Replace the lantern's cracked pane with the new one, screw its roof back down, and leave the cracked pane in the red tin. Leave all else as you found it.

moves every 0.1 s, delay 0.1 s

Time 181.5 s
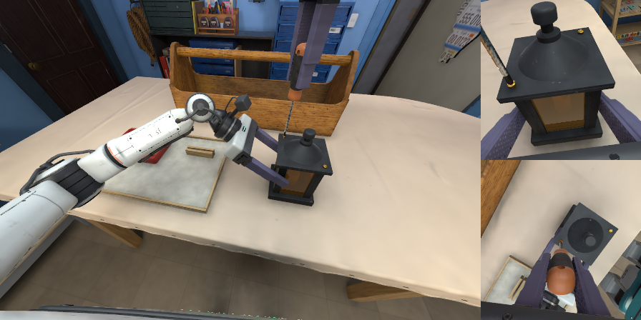C546 R529533336499600500503500400032e567478272 L532585324580557484480500402102e416566297

R500495501500510499500
R500494500500479500500
R500497499500454500500
R501500499500444500500
R500500499500442500500
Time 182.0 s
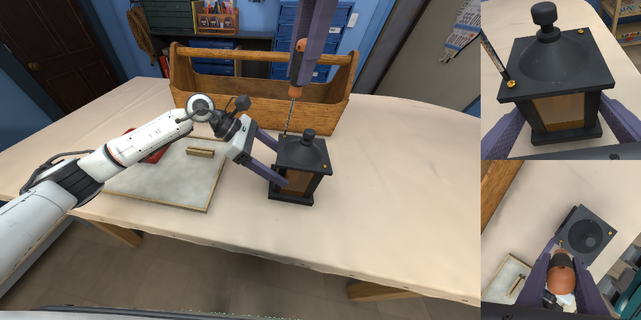C546 R529532336501600500547499412032e569480274 L532585324580557484480500402102e416566297

R500500500500442501500e508506505
R501500500500442501500
R501500500500442500500
R500500500500442500500
R500500500500442500500
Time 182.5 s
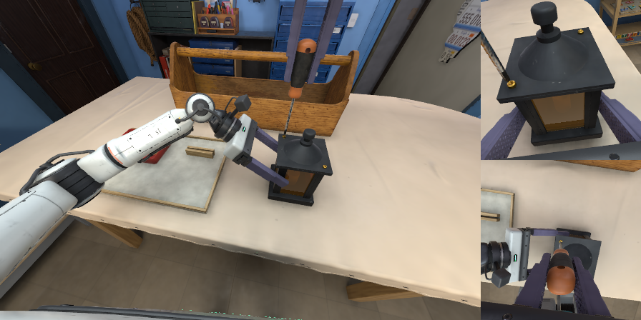C546 R530532336500600500600500490032e572483277 L532585324580557484480500402102e416566297

R501500500500443501500e505506504
R501500500500442500500
R500500500500442500500
R500500500500442500500
R500500500500442500500
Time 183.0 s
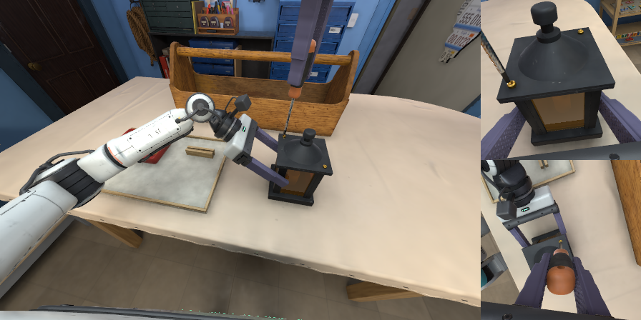C546 R530532336500600500555500584032e574487280 L532585324580557484480500402102e416566297

R500500501500442500500
R500500501500442500500e501506504
R500500500500442500500
R500500500500442500500e500502502
R500500500500442500500e499497498
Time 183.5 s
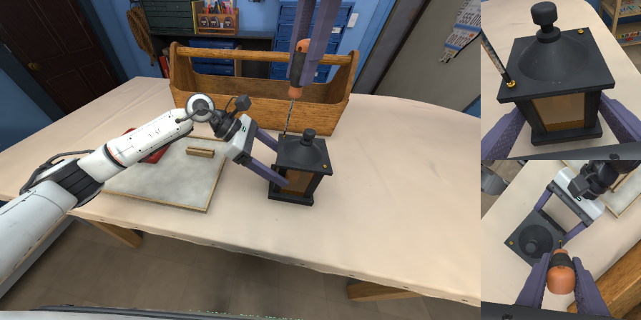C546 R530532336500600500442500581032e576492283 L532585324580557484480500402102e416566297

R499500500500442500500
R499499500500442500500e498500500
R500500501500446500500e498498499
R500499500500466500500
R500500500500488499500
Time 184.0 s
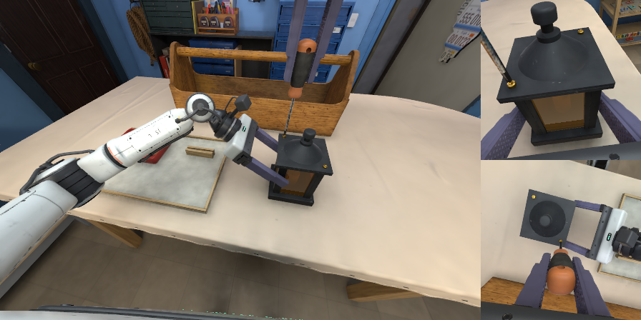C546 R530532336500600500400500501032e575491283 L532585324580557484480500402102e416566297

hold
R500500500500500500500
hold
R500504499
R500507499500504500500
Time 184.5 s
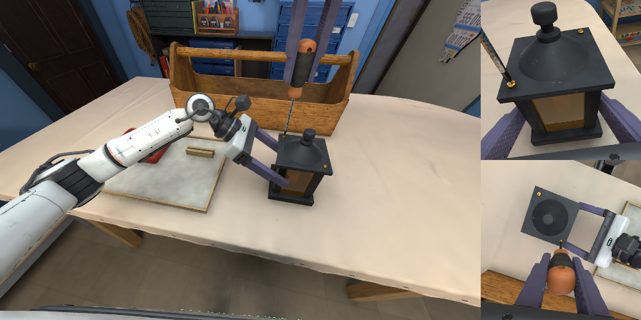C546 R530532336500600500400500499032e575491283 L532585324580557484480500402102e416566297

R500505500500524500500
R500503500500546500500
R500503500500556500500e499492494
R500503500500558500500
R500503500500559500500
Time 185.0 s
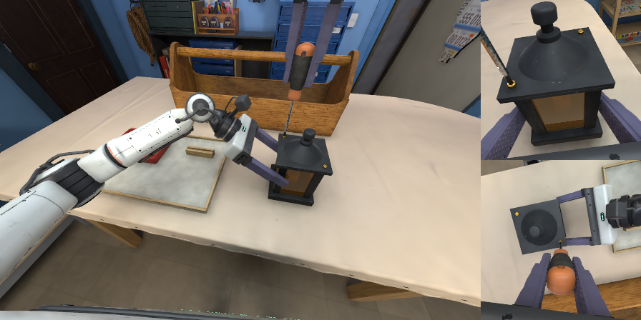C546 R530533336500600500421500561032e576489281 L532585324580557484480500402102e416566297

R500503500500559500500e497492494
R500503500500559500500
R500503500500559500500
R500503501500559500500e495491494
R499503501500558500500
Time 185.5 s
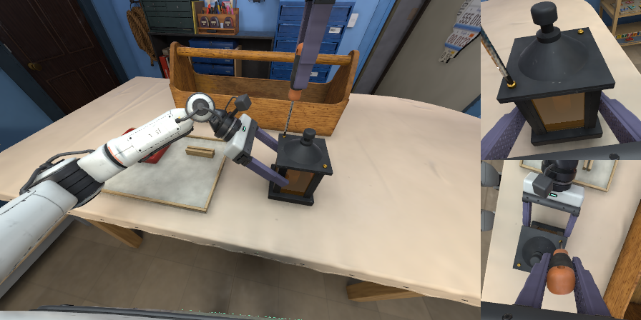C546 R530533336500600500519500598032e574485278 L532585324580557484480500402102e416566297

R499503500500558500500
R499503500500559500500e494491492
R499503501500559500500
R499503501500559500500
R499503501500559500500
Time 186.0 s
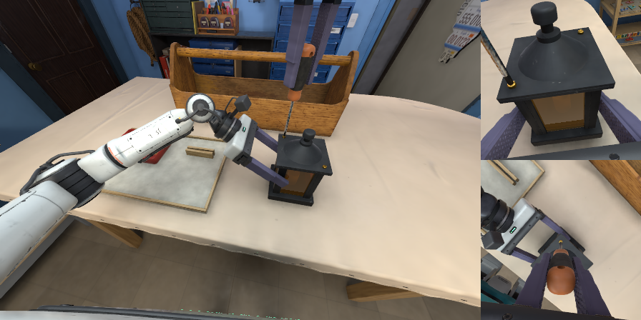C546 R530533336500600499598500518032e569480274 L532585324580557484480500402102e416566297

R499504501500559500500e499498497
R499503501501559500500e501500499
R500503501501559500500e502501500
R500503501500559500500
R500503501500559500500e501500500
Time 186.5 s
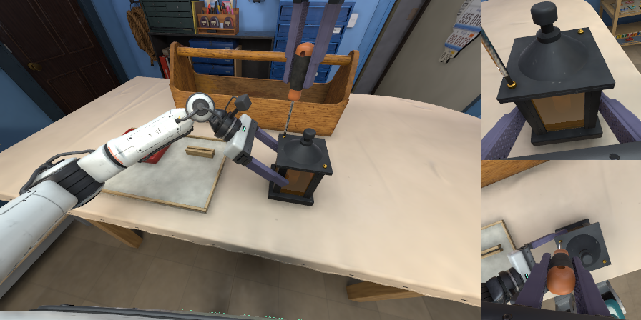C546 R530533336500600500569500428032e569479273 L532585324580557484480500402102e416566297

R499503501500558499500e502501501
R500503501500554500500
R500499501500535500500e498499499
R500495501500509500500
R500494500500478500500
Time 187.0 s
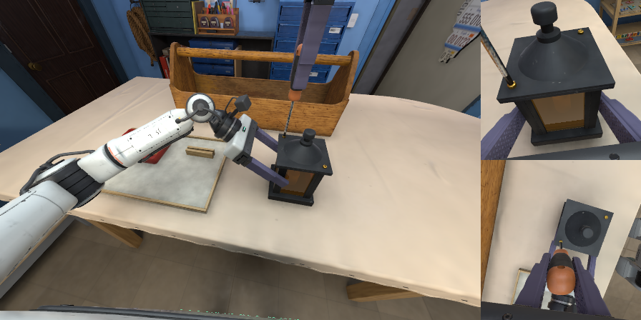C546 R530533336500600500492500400032e568479273 L532585324580557484480500402102e416566297

R500497499501454500500
R500499500501444500500
R500500500500443500500
R501500500500443500500e503504504
R501500500500442500500
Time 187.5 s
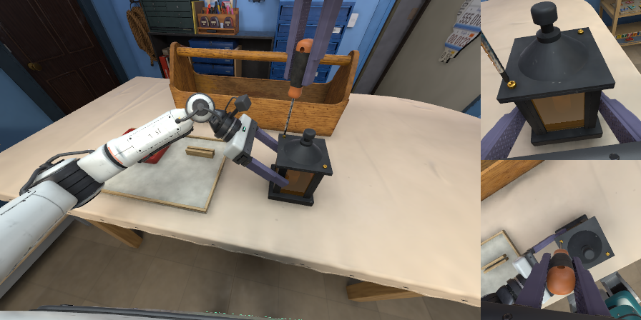C546 R530532336500600500572500431032e571482276 L532585324580557484480500402102e416566297

R500500500500442500500
R500500500500442500500
R500500500500442500500
R500500499500442500500
R500500500500442500500e503506504
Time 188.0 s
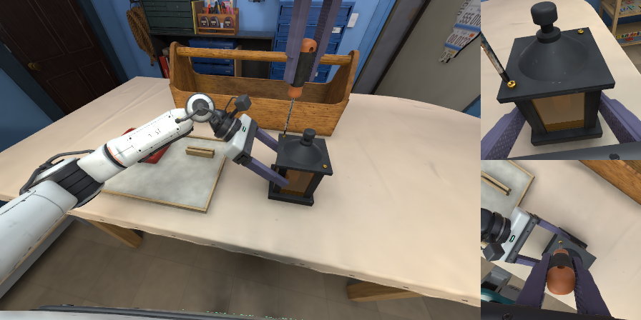C546 R530532336500600500594500533032e573486279 L532585324580557484480500402102e416566297

R500500500500442500500
R500500500500442500500
R500500500500442500500
R500500500499442500500
R500500500499442500500e500505504
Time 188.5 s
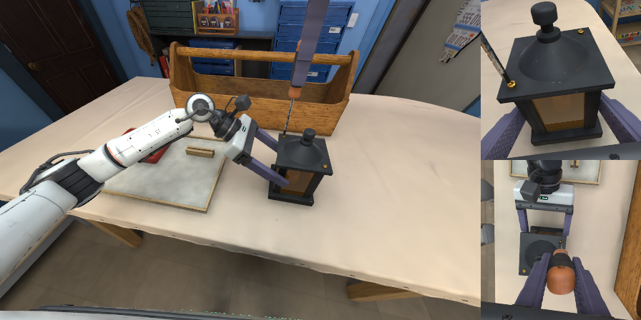C546 R530532336500600500514500599032e575490282 L532585324580557484480500402102e416566297

R500500501500442500500e500499499
R500500500500442500500
R500500500500442500500e500499499
R500500500500442500500e500498498
R500499500500442500500
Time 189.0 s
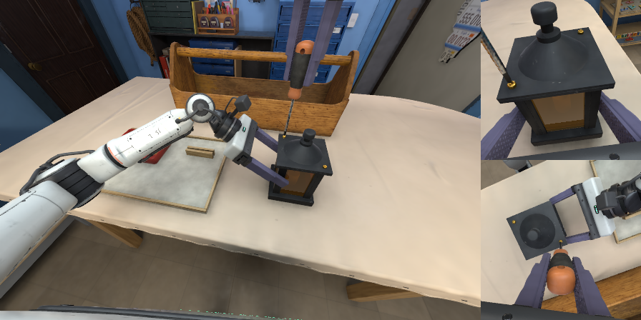C546 R530532336500600500413500549032e575491282 L532585324580557484480500402102e416566297

R500500500500446500500e500499499
R499504500500466500500
R499507499500491500500
R500506500500522500500
R501503500500546500500
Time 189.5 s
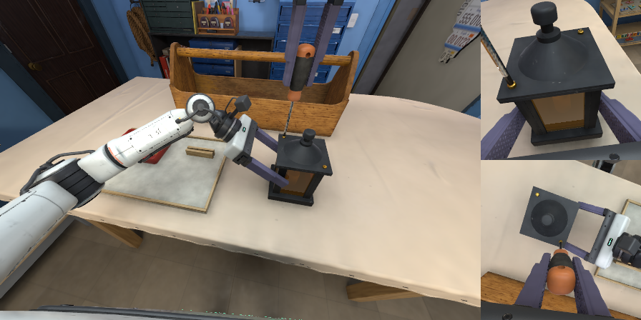C546 R530533336500600500401500513032e576491282 L532586324580557483480500402102e416566297

R500503500500557500500e498492494
R500503500499559500500
R500503500499559500500
R500503500500559500500e497492494
R500503500500559500500
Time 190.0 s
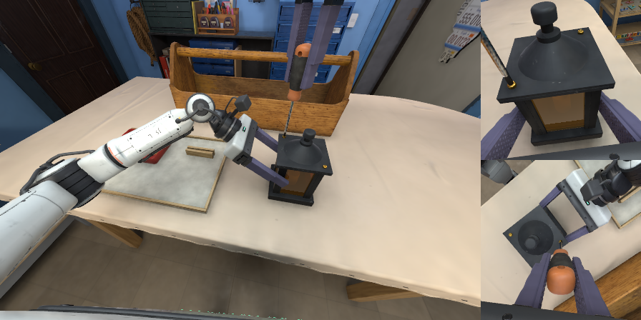C546 R530533336500600500464500593032e575487279 L532585324580557483480500402102e416566297

R500503500500559500500
R500503500500559500500e495491493
R499503500500559500500
R499503500500559500500
R499503501500559500500
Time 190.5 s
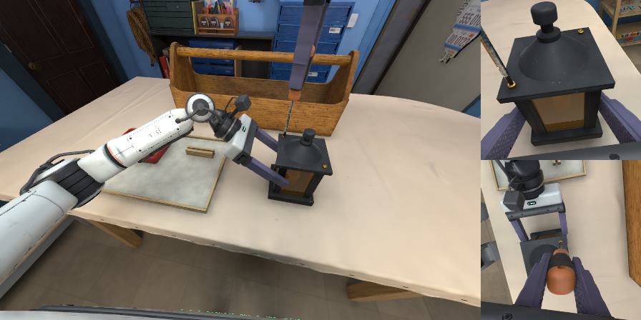C546 R530533336500600500558500581032e572483276 L532585324580557483480500402102e416566297

R499503501500560500500
R499503500500560500500
R499503500500559500500
R500503501500559500500e498496496
R499503501500559500500e501499499
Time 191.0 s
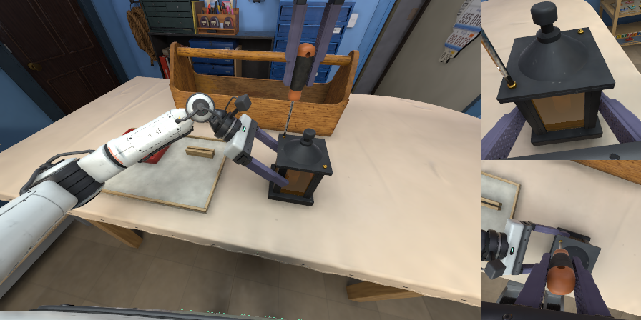C546 R530533336500600500599500485032e569480274 L532585324580557483480500402102e416566297

R499503501500559500500
R499503501501559500500e500500499
R500503501501559500500e503502501
R500503501500559500500
R500503501500556500500e501501501
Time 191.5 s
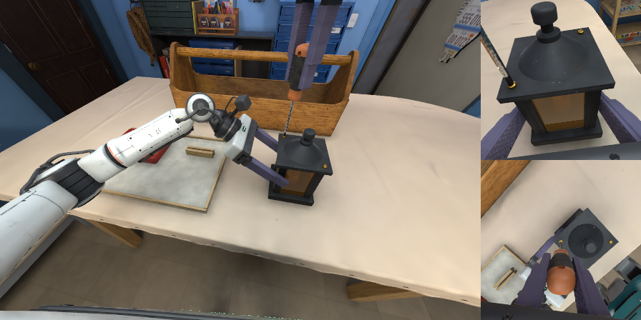C546 R530533336500600500533500406032e569479273 L532585324580557483480500402102e416566297

R500503501500535499500
R500503501500513500500
hold
hold
R500499501
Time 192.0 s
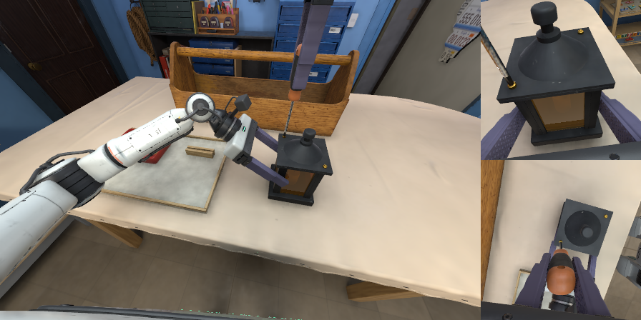C546 R529533336500600500491500400032e569479273 L532585324580557483480500402102e416566297

R500495501500497500500
R500494500501476500500
R500497499501454500500
R501499499500444500500
R500500500500442500500
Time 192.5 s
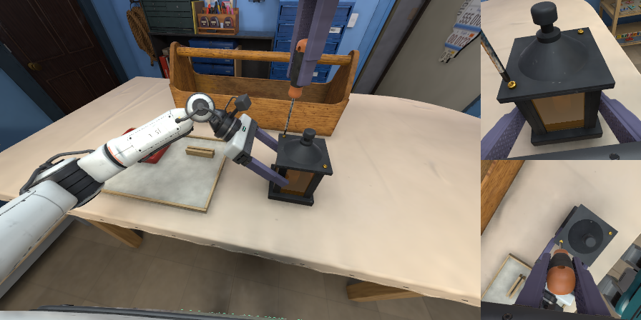C546 R529532336500600500547500412032e571482275 L532585324580557484480500402102e416566297

R501500500500442500500
R501500500500442500500
R500500500500442500500
R500500500500442500500e504506505
R500500500500442500500
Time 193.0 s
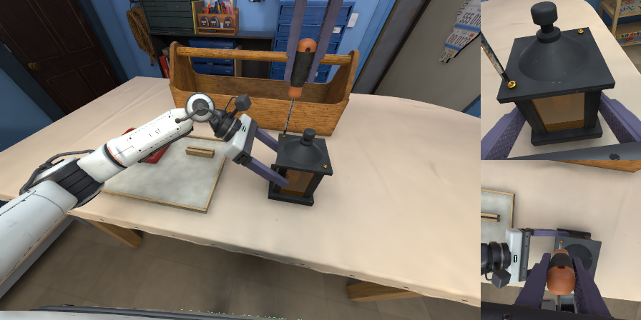C546 R530532336500600500599500490032e573486278 L532585324580557483480500402102e416566297

R500500500500442500500
R500501500500442500500
R501500500500442500500
R500500500500442500500e501505504
R500500500500442500500
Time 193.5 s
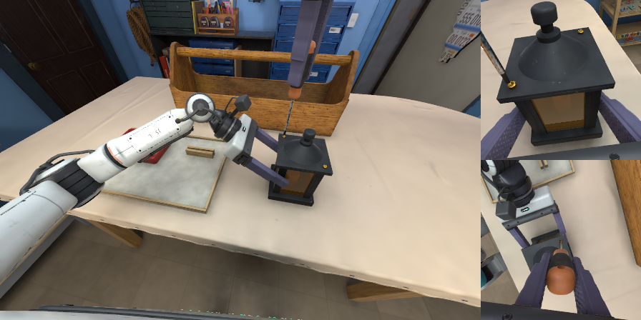C546 R530532336500600500555500584032e575490282 L532585324580557483480500402102e416566297

R500500500500442500500e499501502
R500500500499442500500
R499499500500442500500e499501501
R500500500500442500500e499498499
R500500500500442500500
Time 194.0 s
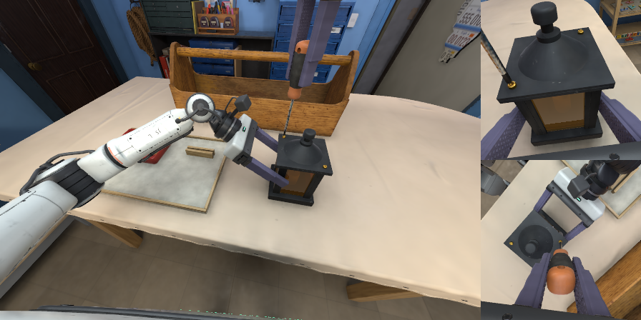C546 R530532336500600500451500587032e575491283 L532585324580557483480500402102e416566297

R500500500500442500500e500500500
R500500500500442500500e500498499
R500500500500446500500
R500504500500466500500
R500507500500492500500
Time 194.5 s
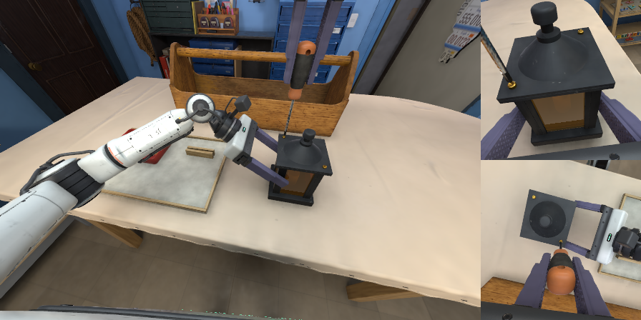C546 R530533336500600500400500500032e576492283 L532586324580557483480500402102e416566297

R500505500500522500500
R500503500500546500500
R500503500500557500500e498492494
R500503500500559500500
R500503500500559500500
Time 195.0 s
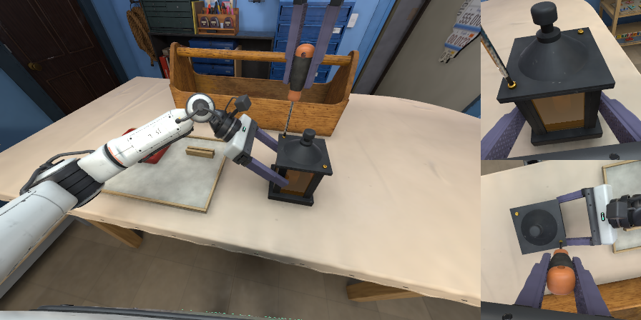C546 R530533336500600500428500570032e576490281 L532585324580557484480500402102e416566297

R500503500499559500500
R500503500499559500500e496491494
R499503500500559500500
R499503500500559500500
R499503500500559500500
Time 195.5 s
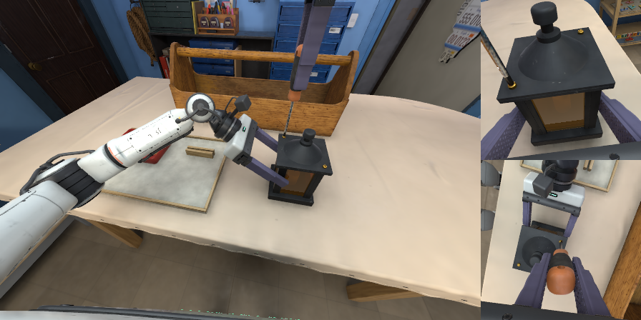C546 R530533336500600500529500596032e574485278 L532585324580557484480500402102e416566297

R499503501500559500500e495492493
R499503500500560500500
R500503501500560500500
R500503501500559500500
R499503501500559500500
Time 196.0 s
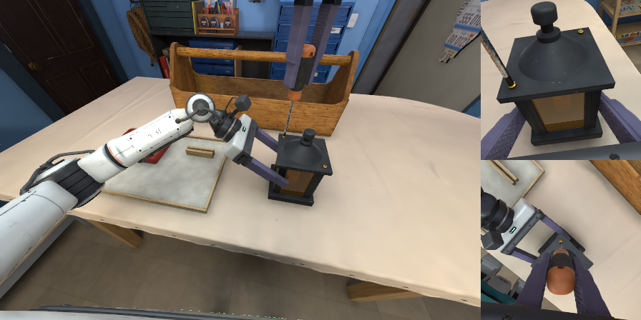C546 R530533336500600499598500518032e571482275 L532585324580557483480500402102e416566297

R499503500501559499500
R499503500501559500500
R500503501500560500500e499498498
R500503502500560500500e500501501
R500503501500559500500
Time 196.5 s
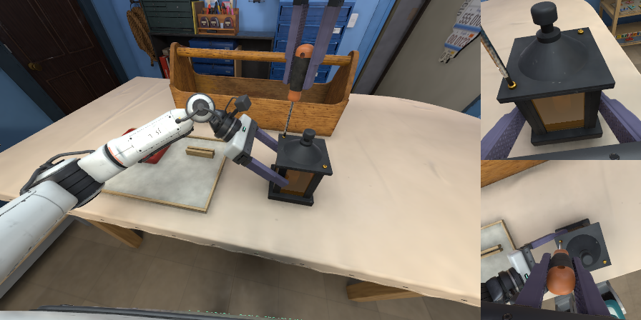C546 R530534336500600500569500428032e569479273 L532585324580557483480500402102e416566297

R500503501500559499500e500501500
R500503501500555499500
R500499501500535500500
R500495500500510500500
R500494500500479500500
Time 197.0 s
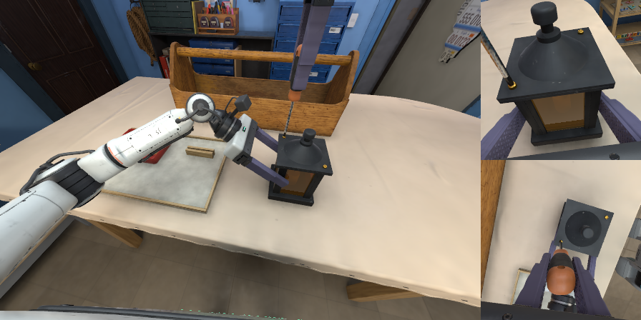C546 R529533336500600500493499400032e568479273 L532585324580557484480500402102e416566297

R500497500501454500500
R501500500501444500500
R501500499500442500500
R500500500500442500500e504506505
R500500500500442500500
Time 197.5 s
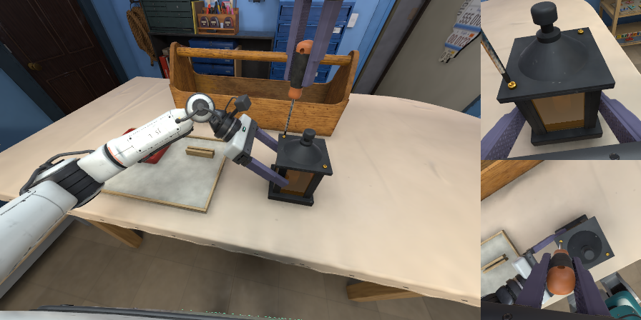C546 R530532336500600500580500440032e571482276 L532585324580557484480500402102e416566297

R500500500500442500500
R500500500500442500500
R501500500500442500500e504506505
R500500500500442500500
R500500500500442500500
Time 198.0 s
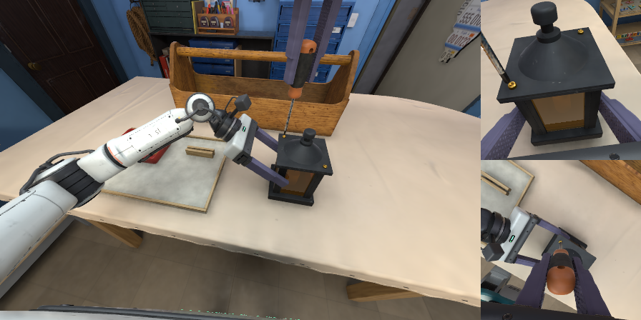C546 R530532336500600500594500533032e573486278 L532585324580557484480500402102e416566297

R500500500500442500500
R500500500500442500500
R501500500500442500500e503506504
R500500500500442500500
R500499500499442500500
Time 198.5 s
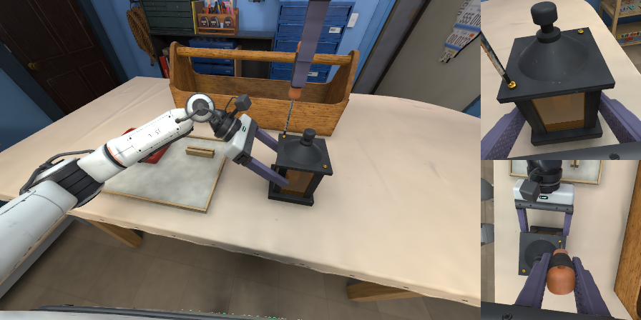C546 R530532336500600500503500600032e576490282 L532585324580557484480500402102e416566297

R500500500499442500500e500504503
R499500500500442500500e500498499
R500500500501442500500e500497498
R500500500500442500500
R500500500500442500500e499500500
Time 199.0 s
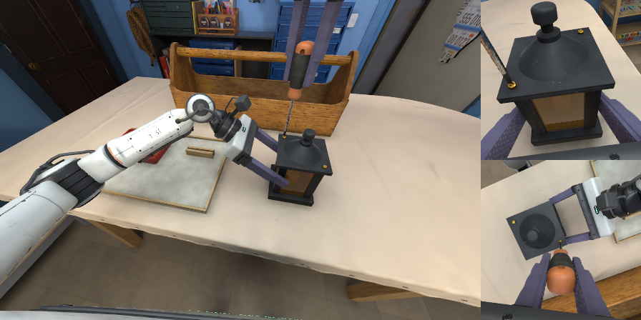C546 R530532336500600500419500558032e576491283 L532585324580557484480500402102e416566297

R499500500500446500500
R500499500500466500500
R500500500500488500500
hold
R500500500500500500500
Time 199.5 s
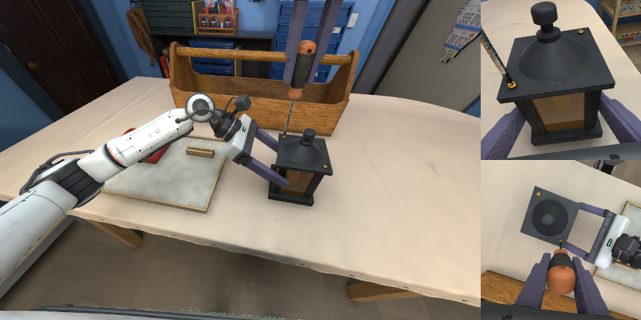C546 R530532336500600500400500499032e576492283 L532585324580557483480500402102e416566297

hold
hold
R500504499
R500507499500503500500
R500505499500519500500e503496497
R500503500500537500500e499493495
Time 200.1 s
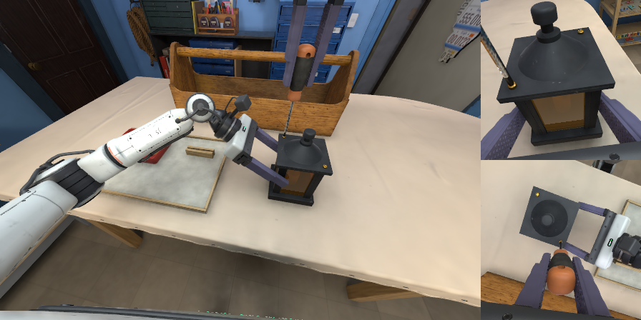C546 R530534336500600500401500510032e577492283 L532585324580557484480500402102e416566297

R500503500499546500500
R500503500499548500500
R500503500499548500500
R499503500500548500500
R499503500500548500500e497492495
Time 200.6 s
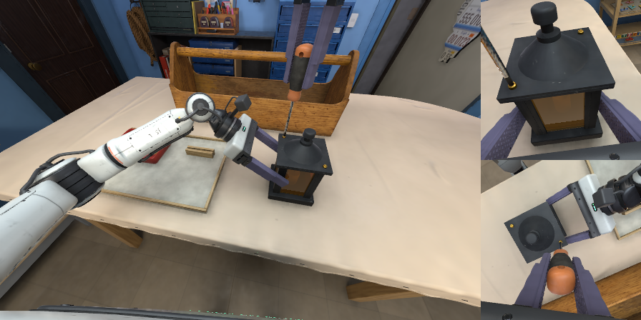C546 R530533336500600500437500578032e576489281 L532585324580557484480500402102e416566297

R499503500499548500500
R500503501499548500500
R500503500500548500500
R500503500500548500500e498493494
R499503500500548500500
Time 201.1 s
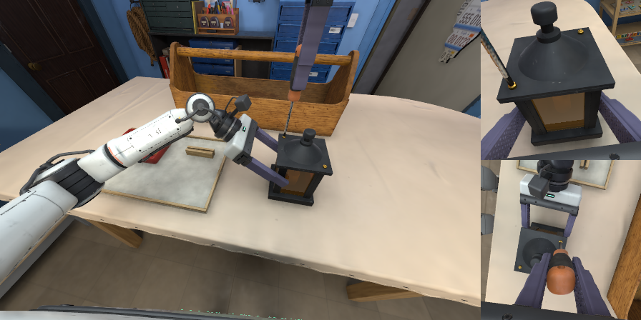C546 R530534336500600500530500595032e574485278 L532585324580557484480500402102e416566297

R499503501500548500500
R499503501500545500500
R500503501500534501500e497494495
R500503501500522501500
R499503500501511500500
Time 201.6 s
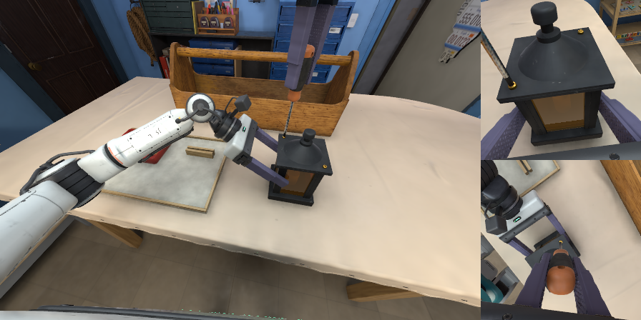C546 R530534336500600499582500557032e572482276 L532585324580557484480500402102e416566297

R499503501501504500500
hold
hold
R499503501500514500500
R499503501500527500500
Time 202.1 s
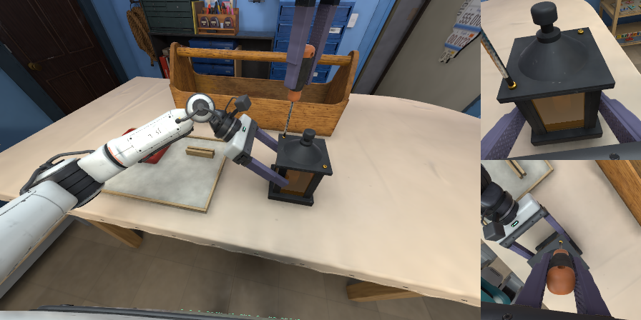C546 R530534336500600500587500549032e571482275 L532585324580557484480500402102e416566297

R499503501500532500500
R500503501501531500500
R500503501501526500500
R500503501500519500500
R500503501500511500500
